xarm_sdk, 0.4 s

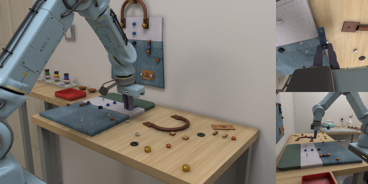R 565 2 60, 11 0 -99, -4 -100 0, 14. Camera -172 -667 393, 74 62 -27, 64 -77 -1
arm.set_servo_cartesian([564.9, 2.3, 60.3, -179.9, -6.3, -2.4])
arm.set_gripper_position(159)

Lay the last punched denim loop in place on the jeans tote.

arm.set_servo_cartesian([538.2, 72.8, 53.8, -179.8, -6.1, -0.6])
arm.set_gripper_position(0)
